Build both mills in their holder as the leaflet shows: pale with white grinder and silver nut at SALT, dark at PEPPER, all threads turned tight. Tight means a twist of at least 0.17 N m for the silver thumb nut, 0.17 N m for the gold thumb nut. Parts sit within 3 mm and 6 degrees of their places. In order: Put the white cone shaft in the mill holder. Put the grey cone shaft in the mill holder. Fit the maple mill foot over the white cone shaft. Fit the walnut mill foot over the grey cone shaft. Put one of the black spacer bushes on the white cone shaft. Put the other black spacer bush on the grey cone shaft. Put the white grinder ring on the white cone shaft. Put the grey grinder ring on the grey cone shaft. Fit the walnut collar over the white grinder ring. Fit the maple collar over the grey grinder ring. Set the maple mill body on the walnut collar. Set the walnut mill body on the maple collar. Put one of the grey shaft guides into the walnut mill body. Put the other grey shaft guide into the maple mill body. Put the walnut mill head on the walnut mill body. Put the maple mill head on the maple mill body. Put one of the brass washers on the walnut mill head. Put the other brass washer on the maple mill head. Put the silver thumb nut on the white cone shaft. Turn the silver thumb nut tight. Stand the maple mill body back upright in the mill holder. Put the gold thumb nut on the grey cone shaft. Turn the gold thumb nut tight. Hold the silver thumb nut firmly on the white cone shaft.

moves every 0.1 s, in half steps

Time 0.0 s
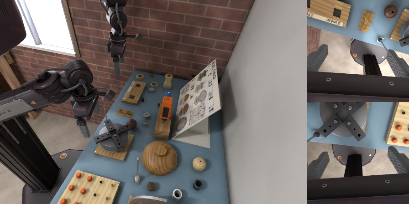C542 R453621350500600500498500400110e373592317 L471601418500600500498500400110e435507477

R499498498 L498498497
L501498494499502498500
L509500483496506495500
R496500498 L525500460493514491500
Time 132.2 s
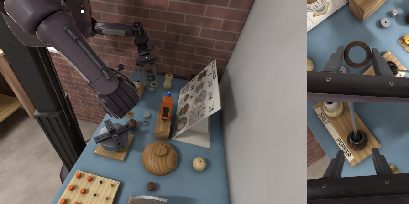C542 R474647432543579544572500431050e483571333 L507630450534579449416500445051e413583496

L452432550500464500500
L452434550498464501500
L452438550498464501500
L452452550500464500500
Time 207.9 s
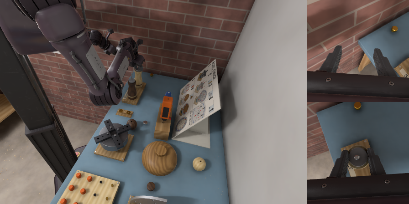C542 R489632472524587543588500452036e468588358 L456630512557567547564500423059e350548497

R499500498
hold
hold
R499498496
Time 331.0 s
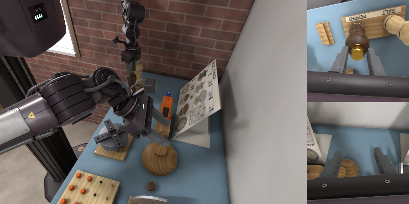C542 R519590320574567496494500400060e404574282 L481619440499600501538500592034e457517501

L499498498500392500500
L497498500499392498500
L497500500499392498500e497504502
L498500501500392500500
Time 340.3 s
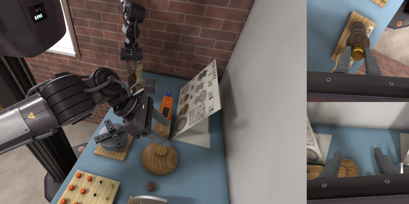C542 R519590320574567496494500400060e404574282 L482619440500600499400500494024e454522503

L498500501500608500500
L497500500500608500500
L497500500500610500500
L498500501500608500500e510490490
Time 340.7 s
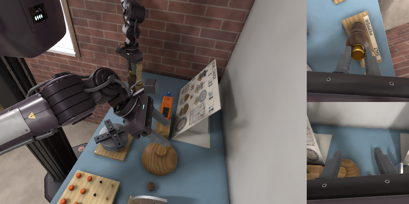C542 R519590320574567496494500400060e404575283 L482619440499600499429500571024e455521503

L497500502500608500500
L497500502502608499500
L498500501502608499500
L498500501501608502500e513488490
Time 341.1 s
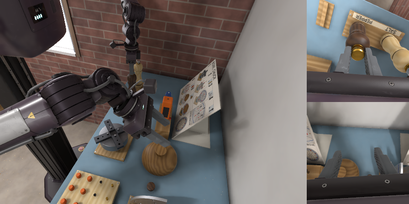C542 R519590320574567496494500400060e404574282 L481619440499600500504500600024e456519502

L498500501501610502500
L498500501502610499500
L498500501502608499500
L498500501500606500500e509488493
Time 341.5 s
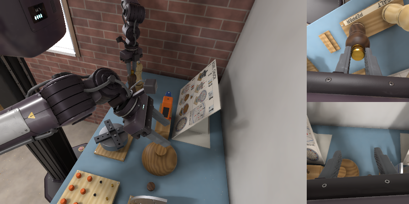C542 R519590319574567496494500400060e404574282 L481620440499600501577500563024e457517501

L498500501500608500500
L498500501500608500500
L498500501500608500500
L498500501500608500500e509486493
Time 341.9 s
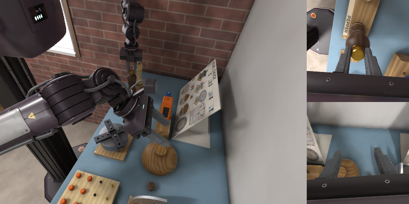C542 R519590320574567496494500400060e404575283 L481620440500600500599500485024e458514500

L497500500500608500510
L497500500500610500500
L497500500501602502500
L498500501501562502500
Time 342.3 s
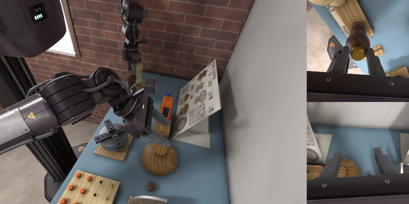C542 R519590320574567496494500400060e404574282 L481620440500600500561500421034e459512499

L498500501500520500500
hold
hold
hold
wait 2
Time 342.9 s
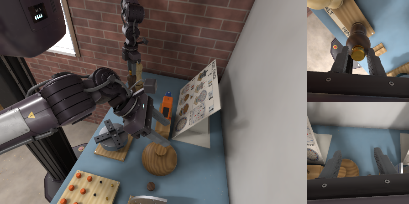C542 R519590320574567496494500400060e404574282 L481620441500600500558500418034e459512499

L499498498500454500500e505500496
L497498500500408500500
L497500500502392499500
L498500501502392499500
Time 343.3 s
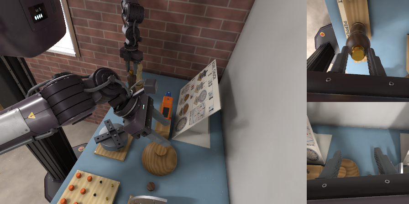C542 R519590320574567496494500400060e404574282 L481620440500600501592500462034e459513500

L498498501499392498500e500506500
L498498501499392498500
L497498500500392500500
L497500500500392500500
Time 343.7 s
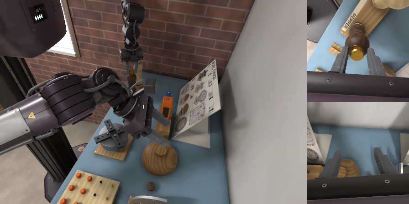C542 R519590320574567496494500400060e404575283 L481620440499600501590500543034e458515500

L497500500502390499500
L497498500502392499500e498508501
L499498498499392498500
L499500498499392498500
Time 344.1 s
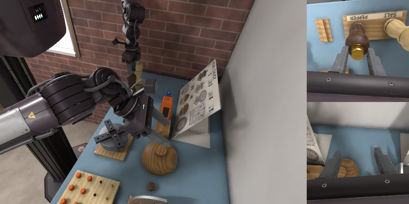C542 R519590320574567496494500400060e404574282 L482620440499600500528500596034e457518501

L496500501500392500500e498506501
L498498501500392500500
L500498500500392500500
L497500500502392499500
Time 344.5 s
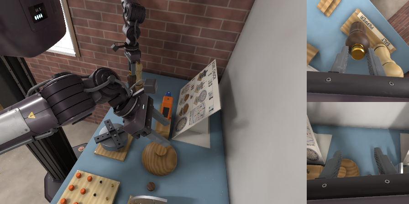C542 R519590320574567496494500400060e404574282 L482620440499600500448500585034e456520502

L497500500502392499500e500506500
L497498500500392500500
L497498500500392500500
L497500500500392500500
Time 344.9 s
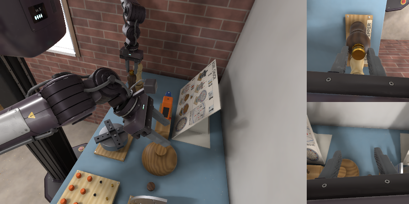C542 R519590320574567496494500400060e404574282 L481620440500600500402500518034e455522503

L497500500499392498500e498502501
L498498501500392500500
L500498500500392500500
L497500500502392499500
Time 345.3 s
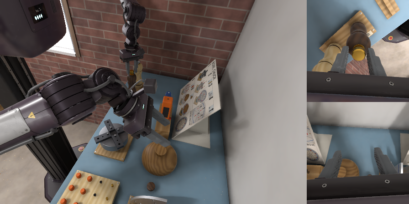C542 R519590320574567496494500400060e404574282 L482620440500600499421500439034e454523503

L497498500502392499500
L499498498499392498493e500504500
L497500500499392498500
L497500500500400500500
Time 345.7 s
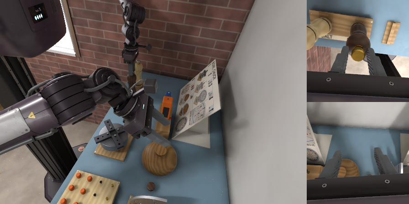C542 R519590320574567496494500400060e404574282 L482620440501600500492500400034e453525503

L497498500500438500500
L497498500500486500493
L497500500500544500500
L497500500500590500500e504490499
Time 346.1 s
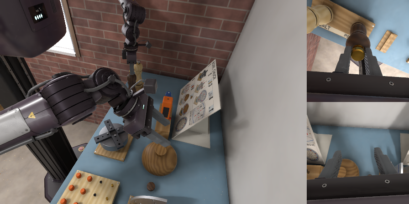C542 R519590320574567496494500400060e404574282 L482620440501600500505500400025e453526503

L498500501500606500493
L498500501501608502500
L498500501501608502504
L497500500500608500500e508490494
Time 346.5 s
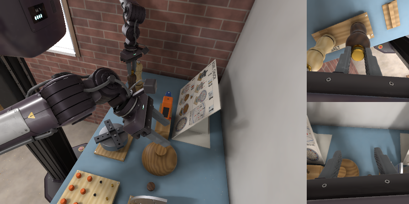C542 R519590319574567496494500400060e404574282 L482620440500600500429500429024e454524503

L497500500500608500500
L498500501500608500500
L498500501500608500500
L498500501500608500500e508490494
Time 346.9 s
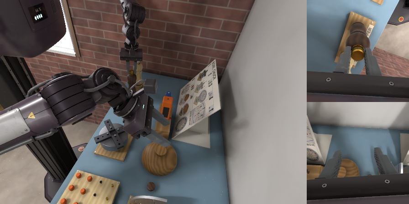C542 R519590320574567496494500400060e404574282 L482620440500600499400500505024e454522503

L498500501500608500500
L498500501500608500500
L496500501502610499500e509490493
L497500502502608499500
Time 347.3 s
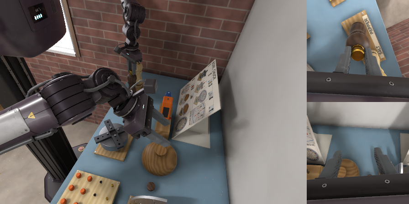C542 R519590320574567496494500400060e404574282 L481620440500600499437500578024e456520502

L498500501501608502500
L498500501501608502500
L498500501500608500500e509488493
L498500501500608500500
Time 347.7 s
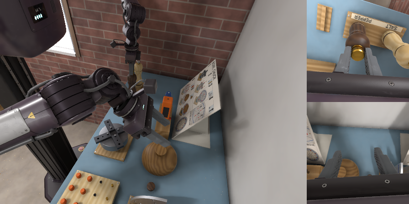C542 R519590319574567496494500400060e404574282 L481620440499600500515500599024e457518501

L498500501502608499500
L498500501502608499500
L498500501500608500500e511488494
L498500501500608500500
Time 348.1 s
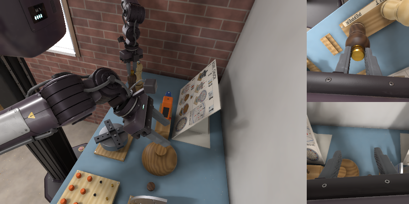C542 R519590320574567496494500400060e404574282 L481620440500600500583500555024e458516501

L498500501500610500500
L498500501500610500500
L497500500500608500500e511486491
L497500500502608499510
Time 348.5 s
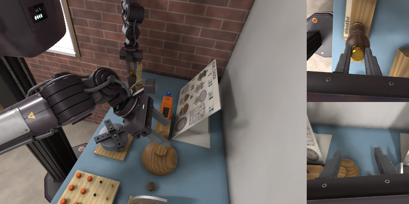C542 R519590320574567496494500400060e404574282 L481620440500600500597500474024e459513500

L498500501500608500500
L498500501501600502500
L498500501501562502500
L497500500500522500500
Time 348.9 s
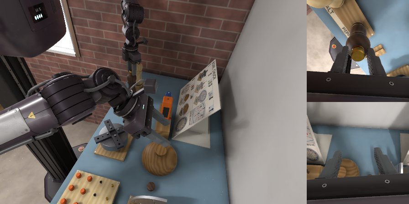C542 R519590320574567496494500400060e404574282 L482620441500600501559500419034e459512499

L497498500
L497498500
hold
hold
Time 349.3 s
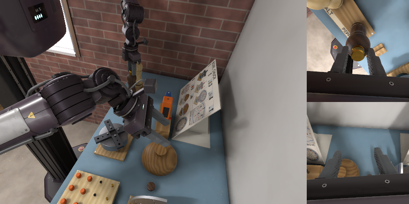C542 R519590320574567496494500400060e404574282 L482620440501600500558500418034e459512499

L497500500500454500500e505500496
L497500500500406500500
L498498501500392500500
L498498501502392499500
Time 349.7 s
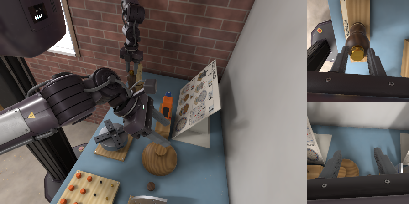C542 R519590320574567496494500400060e404574282 L482620441500600501596500472034e459513500

L497500500502392499500e500510500
L497500500499392498500
L497498500499392498500
L497498500500392500500e500508500
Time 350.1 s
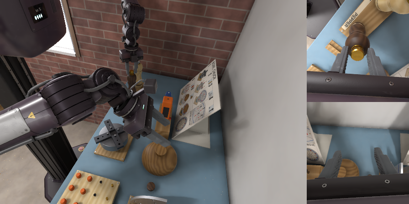C542 R519590320574567496494500400060e404574282 L481620440500600501585500552034e458516501

L498498501500392500500
L500498500502392499500
L497500500502392499500
L497500500499392498500e497504502
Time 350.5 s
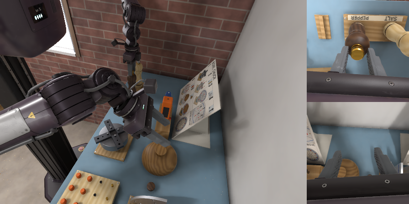C542 R519590320574567496494500400060e404574282 L481620440499600501518500598034e457518501

L497500500499392498500
L497498500500392500500
L497498500500392500500
L497498500500392500500
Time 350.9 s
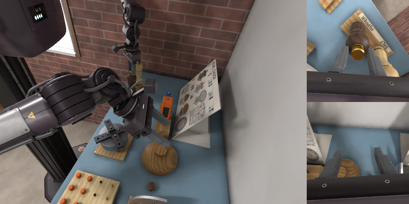C542 R519590320574567496494500400060e404574282 L481620440500600500439500579034e456520502

L497500500500392500500e500504500
L497500500502392499500
L499498498502392499500
L497498500500392500493
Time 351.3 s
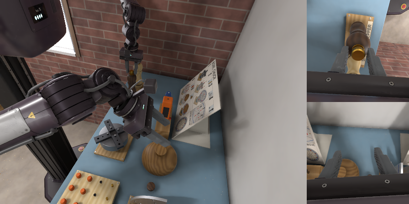C542 R519590320574567496494500400060e404574282 L481620440500600500400500508034e455522503

L498500501500390500500
L498500501499398498500e498502501
L498498501499438498500
L499498498500488500493
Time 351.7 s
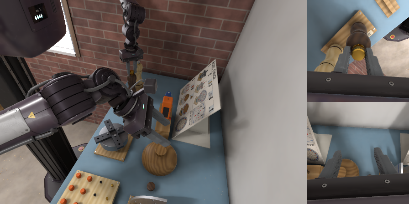C542 R519590320574567496494500400060e404574282 L482620441501600499412500452025e454523503

L498500497501544502500
L497500500500588500493
L497502500500606500500
L497502500500608500493e508492494
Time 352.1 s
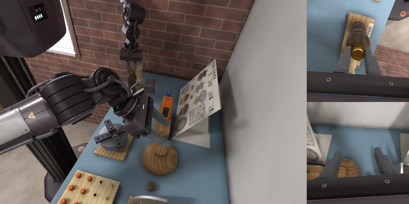C542 R519590320574567496494500400060e404574282 L482620440500600500401500515024e455522503

L498502501501608502504
L498504501501610502500
L496504501500608500500
L496504501500608500500e509488493
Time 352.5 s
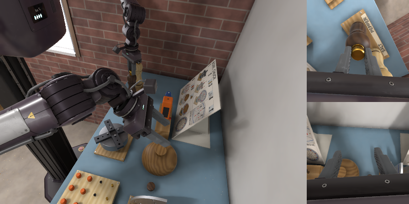C542 R519590319574567496495500400060e404574282 L481620440500600500445500583024e455521502

L497504502501608502500
L498506501501608502500
L497506502500610500500
L497504502500608500500
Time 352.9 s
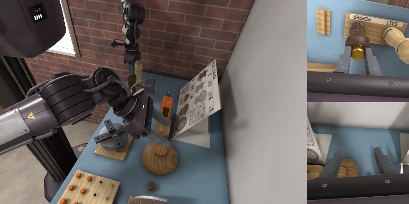C542 R519590319574567496494500400060e404574282 L481620440500600500526500597024e457518501

L497504502500608500500e508488491
L498504501501608502500
L498504501503608500500
L497504502500610500500
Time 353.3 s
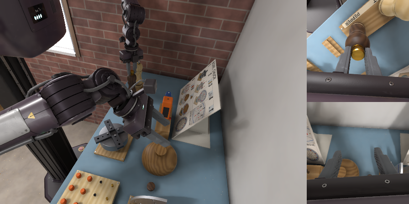C542 R519590319574567496494500400060e404574282 L481620440500600501589500546024e458516500

L497504502500610500500e508488494
L498504501500610500500
L498502501500610500504
L498502501500610500500e501504502
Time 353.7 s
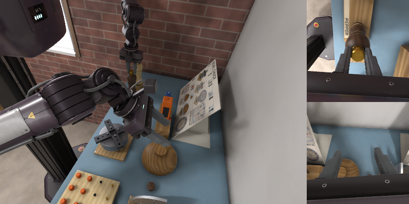C542 R519590320574567496494500400060e404574282 L481621440500600501594500465025e459514500

L498502501500610500500
L498502501500602500500
L497502500500564500500
hold
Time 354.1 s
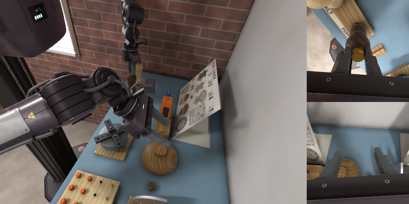C542 R519590320574567496494500400060e404574282 L482621440501600500558500419025e459514500

hold
hold
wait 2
L498500501500506500492e508492494
L497500500500512500500e511482489
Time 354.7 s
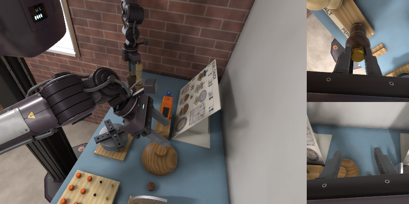C542 R519590320574567496494500400060e404574282 L482621440501600500556500417025e459513500

L496502495500516500500e524460476
L497500500500514500500e532440463
hold
Le509486488
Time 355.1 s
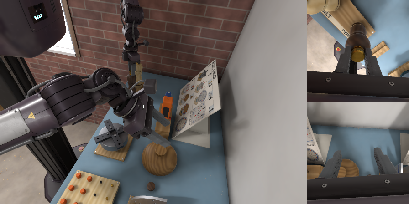C542 R519591319574567496494500400060e404574282 L482621440501600500549500413024e463504495

hold
hold
hold
hold
L498500501501502502517
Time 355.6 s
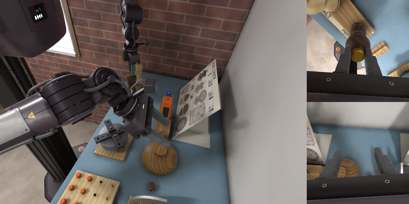C542 R519590320574567496494500400060e404574282 L481621440501600500549500413024e463503494

hold
hold
hold
hold
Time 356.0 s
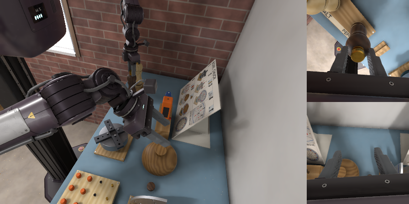C542 R519590320574567496494500400060e404574282 L482621440500600500549500413042e464503494

L497498500
hold
hold
hold
L498480501e490502510
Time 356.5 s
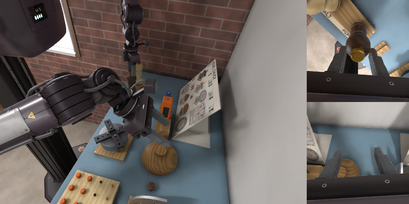C542 R519590320574567496494500400060e404574282 L481620440500600501549501413041e464503494

L498460501499498498500e477504523
L499450508499492498500e467508533
L502450519500484500500e461516535
L504468528500474500500e465520530
